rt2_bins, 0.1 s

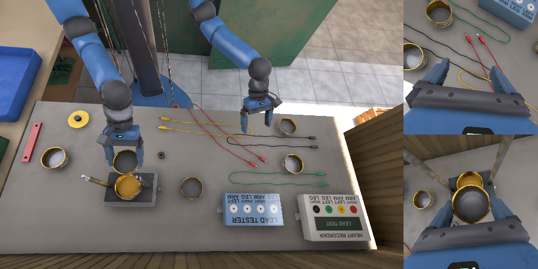R 633 -138 149, 59 -18 -79, -30 -96 0, 81. L 611 356 104, 59 1 -81, 2 -100 0, 94. Camera 835 -9 780, -33 20 -92, 29 95 10

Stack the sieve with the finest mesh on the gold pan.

0 137 125 125 128 128 128 63 128 128 128 128 128 128 0
